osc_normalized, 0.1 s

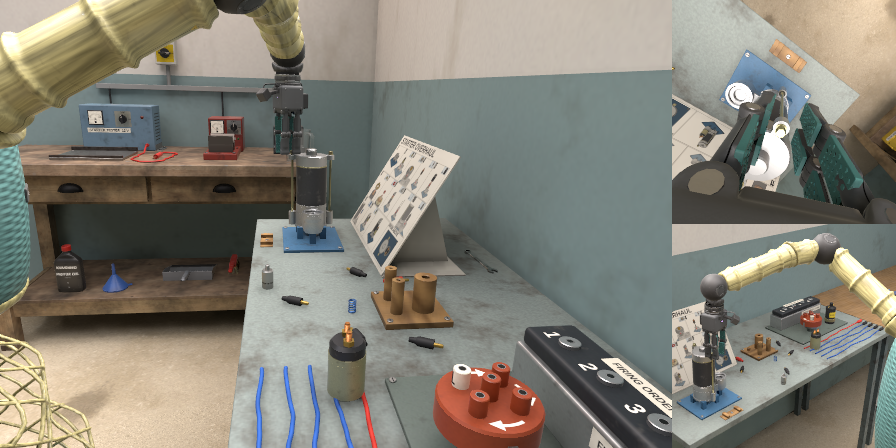R 765 -12 247, 0 0 -100, 12 99 0, 30. Base. Camera 242 -1064 392, 52 81 -29, 85 -53 3

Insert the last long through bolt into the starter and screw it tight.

[0.002, -0.017, -0.002, 0.001, -0.001, 0.277, 0.47, 0.000, 0.000, 0.000]
